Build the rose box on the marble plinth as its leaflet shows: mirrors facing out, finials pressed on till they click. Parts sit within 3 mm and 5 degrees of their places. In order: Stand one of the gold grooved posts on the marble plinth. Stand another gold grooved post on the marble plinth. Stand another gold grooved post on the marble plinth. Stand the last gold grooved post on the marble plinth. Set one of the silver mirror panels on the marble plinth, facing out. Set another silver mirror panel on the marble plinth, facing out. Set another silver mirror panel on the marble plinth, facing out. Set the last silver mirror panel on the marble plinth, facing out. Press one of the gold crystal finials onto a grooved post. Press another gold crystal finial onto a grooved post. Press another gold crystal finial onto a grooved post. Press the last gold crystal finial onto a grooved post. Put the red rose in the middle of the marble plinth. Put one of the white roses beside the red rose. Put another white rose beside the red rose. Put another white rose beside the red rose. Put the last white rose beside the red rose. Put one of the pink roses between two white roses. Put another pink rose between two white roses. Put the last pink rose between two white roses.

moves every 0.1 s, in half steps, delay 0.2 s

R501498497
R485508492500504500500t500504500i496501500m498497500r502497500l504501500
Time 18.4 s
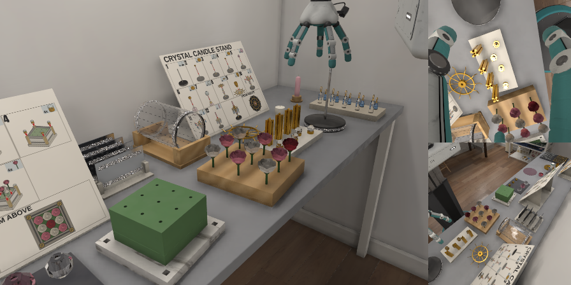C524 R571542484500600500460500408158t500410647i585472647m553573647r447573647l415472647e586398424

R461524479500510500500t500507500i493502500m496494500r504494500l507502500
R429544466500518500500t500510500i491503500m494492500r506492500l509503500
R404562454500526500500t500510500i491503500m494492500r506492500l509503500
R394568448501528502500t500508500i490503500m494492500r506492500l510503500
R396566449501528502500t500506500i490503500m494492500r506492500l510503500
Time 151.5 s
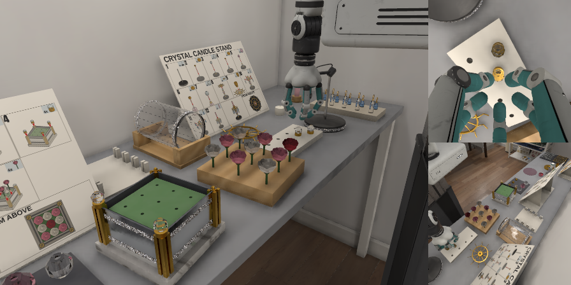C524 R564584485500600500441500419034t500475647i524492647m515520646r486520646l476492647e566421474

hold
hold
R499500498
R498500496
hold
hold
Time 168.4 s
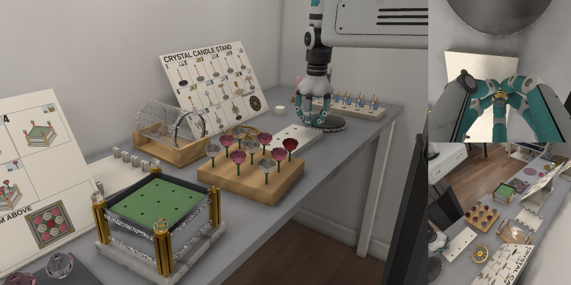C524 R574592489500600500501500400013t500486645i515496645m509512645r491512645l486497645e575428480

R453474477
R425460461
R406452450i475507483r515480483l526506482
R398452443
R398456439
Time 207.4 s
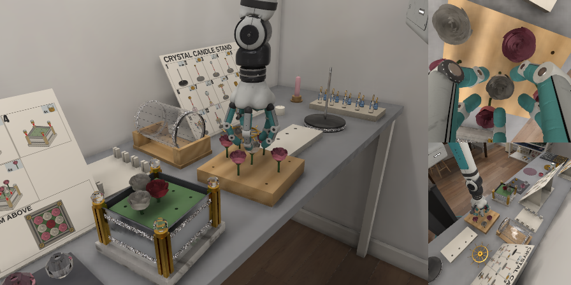C524 R521582431501600500532500405053t500465646i533489647m520528647r480528646l467489646e546421422

hold
hold
Rt500502500i498501500m499498500r500500501l501500500
Rt500505500i495502500m497496500r502497501l505502500
Rt500508500i491503500m495493500r505494500l508503500
Rt500507500i495501500m497496500r506491500l510503500
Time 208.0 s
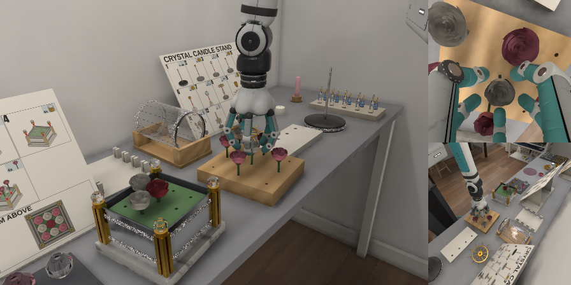C524 R521584431500600500532500405053t500466646i533490647m520528647r480528646l467489646e545423423

Rt500505500i494501500m497495500r503495500l505501500
Rt500504500i495501500m497496500r503496500l504501500
Rt500507497i489504495m493491495r506492495l509503495
Rt500516492i478508487m486481487r514482487l522507487
R503494501t500521488i471510481m482475481r518476481l528509482
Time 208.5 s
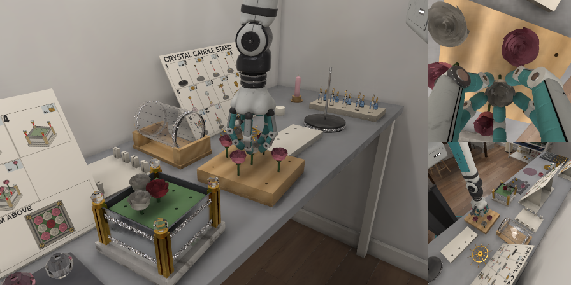C524 R521584431500600500532500405036t500475647i525492647m516521647r485521647l476492647e545423423

R503468501t500516491i477508486m486480486r514481486l523508487
R503440501t500512494i481506490m488484490r512485490l518506490
R503436501i481506489m488484489r512484490
R503450501t500514492i478507487m486482487r513483488l520507488
R503474501t500513493i480507488m487483488r513484489l519507489
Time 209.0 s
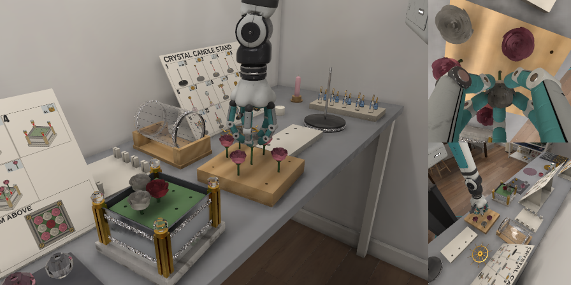C524 R521578431500600500532500405031t500477645i522492646m514519646r486519646l478493645e549418422

hold
R503498501t500514493i479507488m487482488r513483488l520507489
hold
R501494497
R492478484
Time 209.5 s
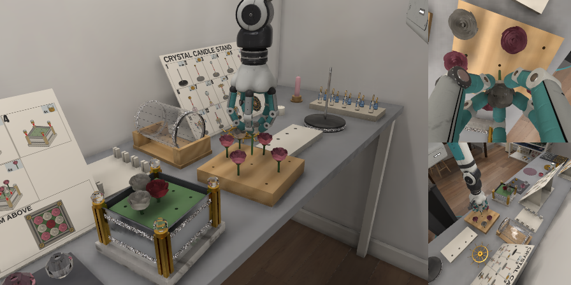C524 R521571431500600500532500405031t500477645i522492646m514519646r486519646l478493645e553412420

R481458467
R464442440500498500500
R450436417
R440448400t500515492i478508487m486481487r514482487l521507487
R435464391498498501500t500517490i475508484m484479484r516480485l524508485
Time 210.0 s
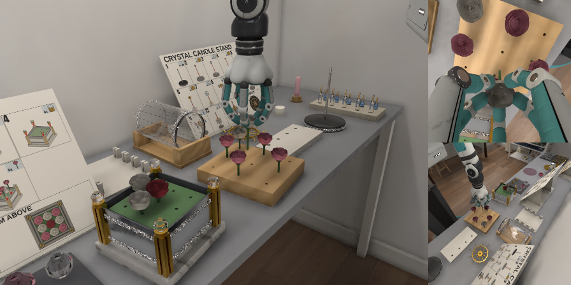C524 R516564424500600500532500405031t500477645i522492646m514519646r486519646l478493645e556407414

R433474388t500520489i472509482m482476482r518477483l527509483
R432480389497498499500t500520488i471510480m481475480r518476481l528510481
R432482389t500521488i470510480r519476480l529510481
R434484390498498501500
R441484398t500518490i473509483m483477483r517478483l526509484
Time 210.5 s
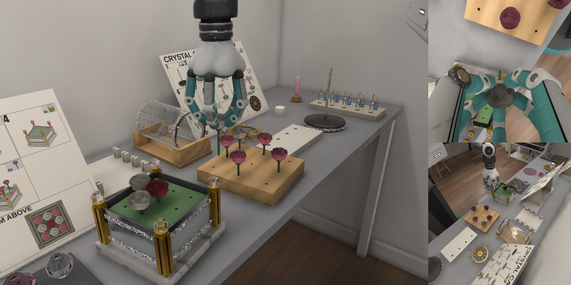C524 R498554394500600500534500406031t500477645i522493646m514519646r486518645l479493645e555406396

R448488412498498501500t500519489i472509481m482476481r518477482l527509482
R461506435i473509482m483477482r517478483l526509483
R474524457t500516491i476508485m484479485r515480486l523508486
R488538479t500517490i474508484m483478484r516479484l525508485
R498540496t500514493i478507488m486481487r514483488l521507488
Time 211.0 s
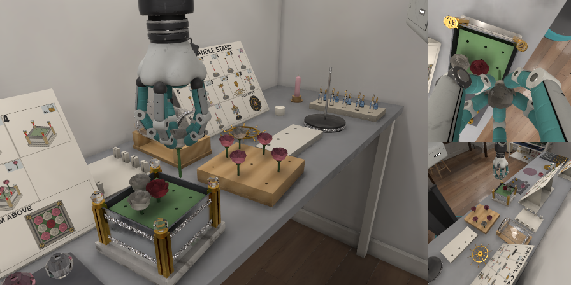C524 R482552369500600500535500406031t500477645i522493645m514519646r486519645l479493645e549414384

R505526502
Ri478507487
R503498501t500515492
hold
R501500502i479507488m486482488l520507489
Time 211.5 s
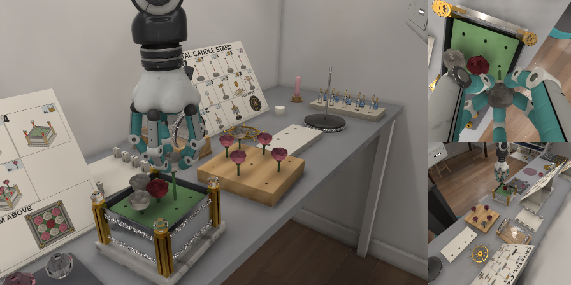C524 R481560366500600500535500406031t500477645i522492646m514519646r486519645l478493645e545419382

R502514504
R504526503
R504526503
R503518501t500514493m486483488r513484489
R503508501
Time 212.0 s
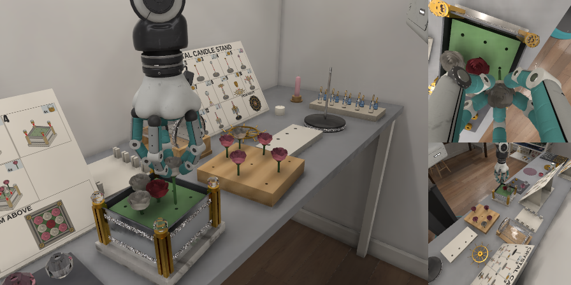C524 R480563366500600500535500406031t500477645i522492646m514519646r486519646l478493645e544421382

hold
hold
R503522501
R503544501t500511494i484506491m489487491r510488492l515505492
R503544501t500504499i494502498m496495498r504496498l505502498
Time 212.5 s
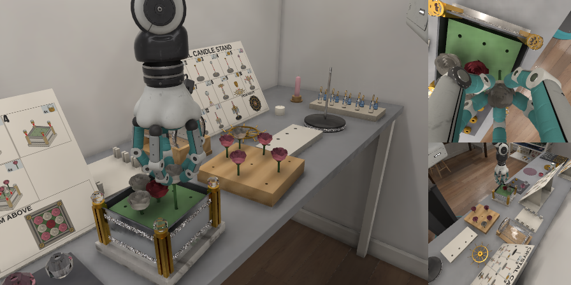C524 R480566366500600500535500406031t500477645i522492646m514519646r486519646l478493645e543423381

R503528501t500499500i500499500m501500500r500500501l499500500
R504514503r500500499
Rt500499499i500500499m500500499r500500499
Ri501500499m500500499r500500499l500499499
Rt500497500i503500500m501502500r498502500l498498500
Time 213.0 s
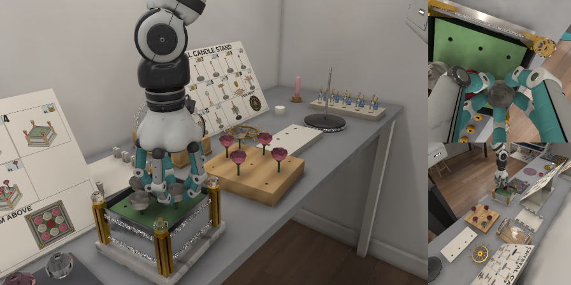C524 R480575366500600500535500406035t500475646i524491647m516521646r485520647l477493646e539430381

Rt500494500i506499500m502504500r497504500l494497500
Rt500493501m503505500r497505500l493497501
Rt500493501m502503500l492497501
Rt500494502r499502501l493497502
Rl495497502
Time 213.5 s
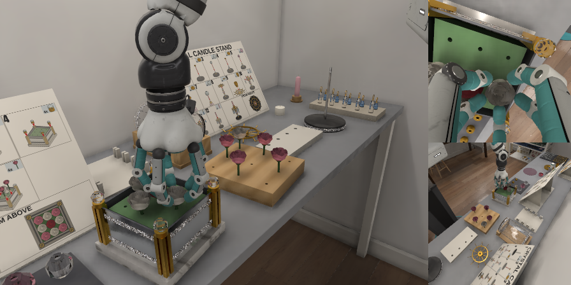C524 R481575366500600500535500406043t500471645i529491646m518524646r482524646l473492645e539430381

R501480502t500499500i498500500m499499500r501499500l501499500
R501452502t500506498i491503497m494493497r506492496l509502497
R506440513500498500500t500506498i493502498m495494498r505494497l509502497
R515450530500496500500t500501499i499500499m500499499r500499499l502501499
R527470560500494500500t500495501i508497502m505506502r495507502l494498502
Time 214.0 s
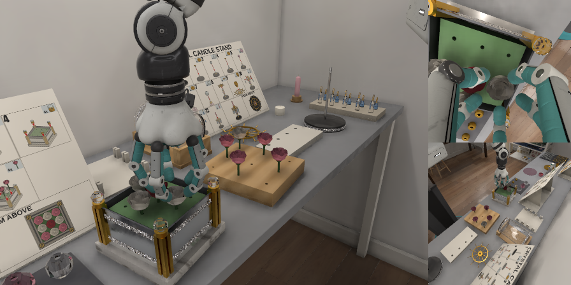C524 R480571367500600500535500406045t500468646i528491646m517524646r483524646l470490646e541426381

R538488591500490500500t500494502i509497503m506508503r494508503l492497503
R545498614502488499500i507498502m504506502l494498502
R549500625502488499500
R552498628500488500500
R553496630500488500500
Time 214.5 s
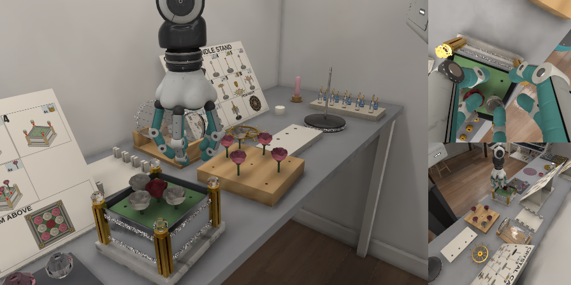C524 R488564385500600500542500409052t500466647i532490647m520527647r480527647l468489647e546417392

R554496632502486499500
R554498632502486499500
R551498631502486499500
R551498631502488499500
R550496623501488502500
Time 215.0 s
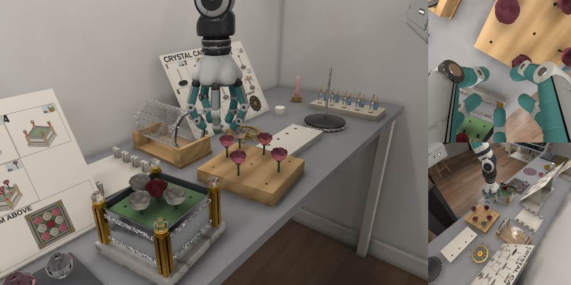C524 R502564421500600499553499415054t500465647i533489647m520528647r480528647l467489647e551412411

R545498609501488502500
R535508585502492499500
R522526558502494499500
R513532531
R506524513
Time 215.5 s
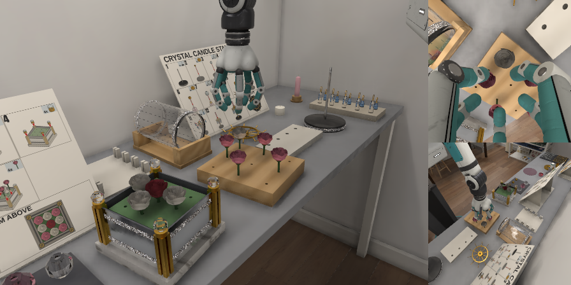C524 R513564451500600499561500421054t500465647i533489647m520528647r480528647l467489647e557412429

R503512501
R502504499
hold
hold
R502514499
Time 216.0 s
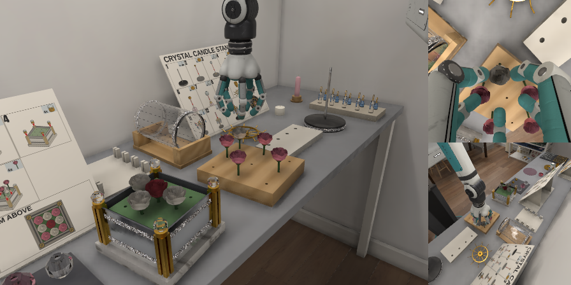C524 R515570455500600500563500422054t500465647i533489647m520528647r480528647l467489647e555416433

R502530499
R502540499
R503540501
R504538500
R503534501
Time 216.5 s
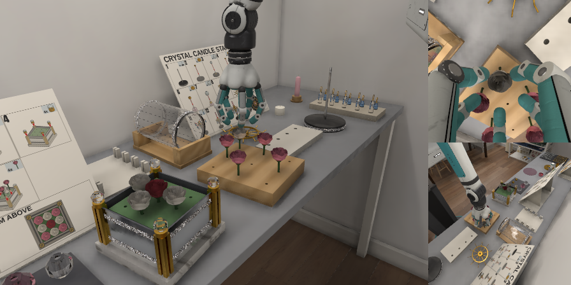C524 R515577455500600500563500422054t500465647i533489647m520528647r480528647l467489647e552420434

R502526499
R502516499
R503508501
R503500501
hold
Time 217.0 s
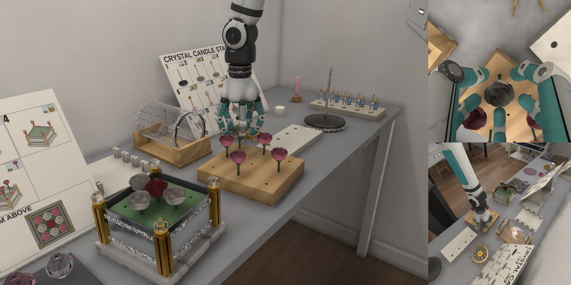C524 R515584455500600500563500422054t500465647i533489647m520528647r480528647l467489647e549427436

Rt500502500i498501500m499498500r501498500l502501500
Rt500506500i495502500m497495500r503495500l506502500
Rt500509500i491503500m495493500r505493500l509503500
Rt500505500i495502500m497495500r504495500l506502500
Rt500505500i494502500m496495500r504495500l506502500
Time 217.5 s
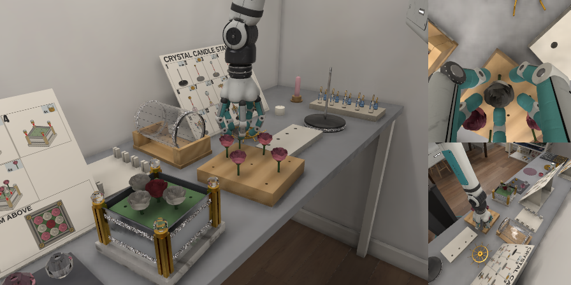C524 R515584455500600500563500422047t500469647i530490647m519525647r481525647l470490647e549427436

Rt500503499i495501498m497496498r503496498l505502498
Rt500512495i483505492m490486492r510486492l517506492
Rt500520489i473508483m483478483r516478483l527509483
R503494501t500522488i471509482m482476482r517476482l529509481
R503468501m483477483
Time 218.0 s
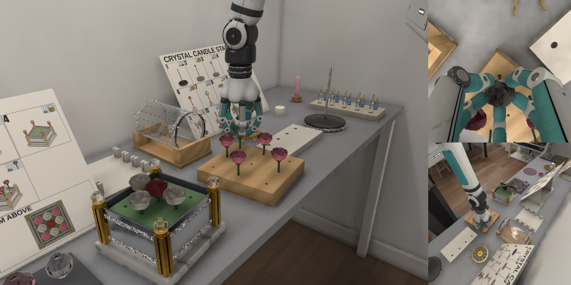C524 R515584455500600500563500422032t500476646i523493646m514519646r486519646l478493646e549427436

R502440499t500521488i471509482m483476482r517476482l529509481
R502436499
R503450501
R503474501
hold
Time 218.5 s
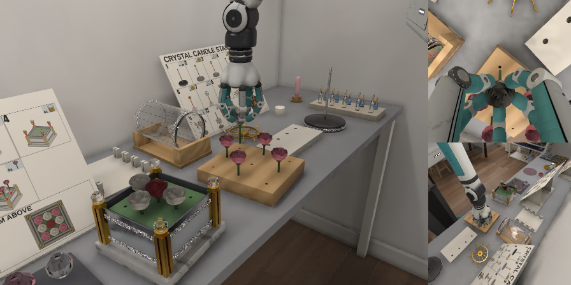C524 R515573455499600500563500422031t500477646i522493645m514519645r486518645l478493646e553419434

hold
hold
R495478485
R486458467
R473444440
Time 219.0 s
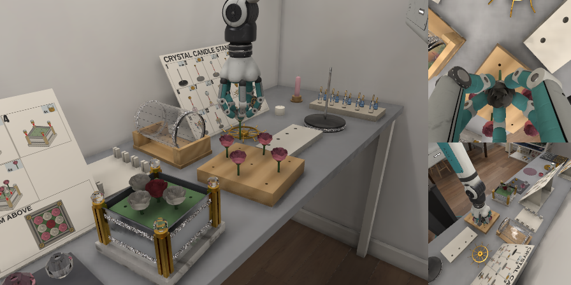C524 R515571455500600500563500422031t500477646i522493645m514519645r486518645l478493646e554417433

R463442420
R453450405
R449462396
R446474391r517477483
R448482390
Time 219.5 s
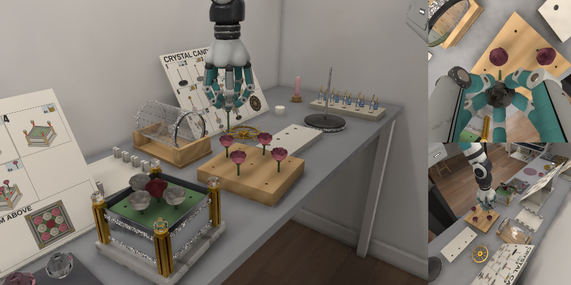C524 R505558435500600500563501422031t500477646i522493645m514519645r486518645l478493646e556409420

R448484390
R448484390
R446484391
R447486392
R455486404
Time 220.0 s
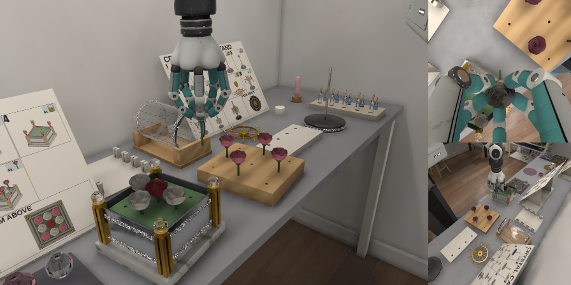C524 R490553404500600501563500422031t500477646i522493645m514519645r486518645l478493646e552409403

R462490418
R473506440
R482528460
R492540479
R499540494
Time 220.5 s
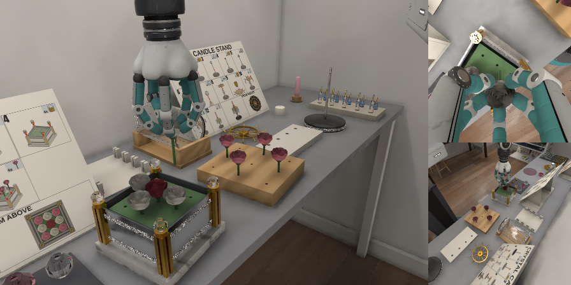C524 R478553382500600500563500422031t500477646i522493645m514519645r486518645l478493646e548414391

R503524501
R504506503500500500500
Rt500521487i472508482m484476483r517478483
hold
R501500502
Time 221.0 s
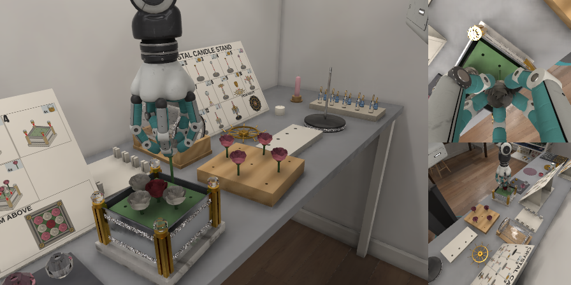C524 R477560380500600500563500422031t500477646i522493645m514519645r486518645l478493646e544420389

R502514504t500522487i470508481m483475482r518476482l530508480
R500528504i470509480m483474481l531508479
R502526504
R504518503
hold
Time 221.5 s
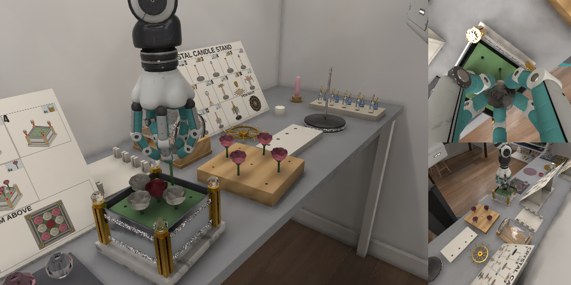C524 R477564381500600500563500422030t500477645i523493645m514519645r487519645l479493646e542422389

R503502501
R503498501
hold
R503500501
R503522501
R503542501t500517490i476507486m486481487r513481487l524506485
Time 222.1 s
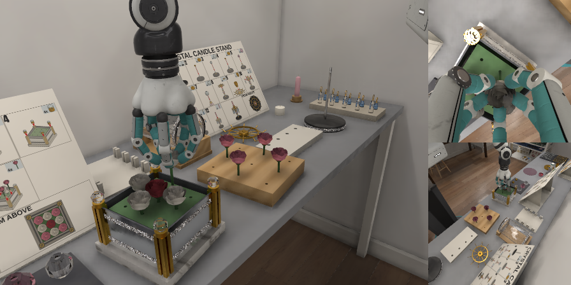C524 R477566381500600500563500422030t500477645i523493645m514519645r487519645l479493646e541424389

R503542501t500506497i491502496m495493496r505493496l509502496
R503530501t500499500i500500501m500500501r500500501l500500501
R503514501i501500500m501500500r500501500l499500500
Rm501500500
Rt500500499i500500499m500500499r500500499l500500499
